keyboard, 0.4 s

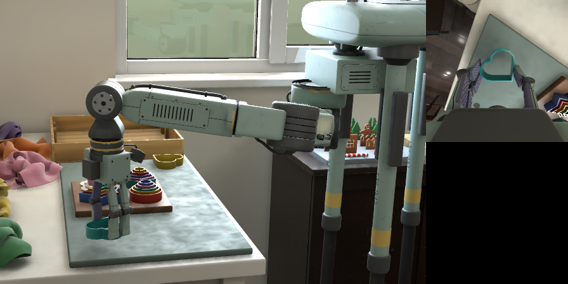R -195 483 1262, 0 100 0, -68 0 73, 63. Base. Camera 547, 1 24 97, 100 -2 0

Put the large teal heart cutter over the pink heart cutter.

> a14 r30 w57 e13 x6
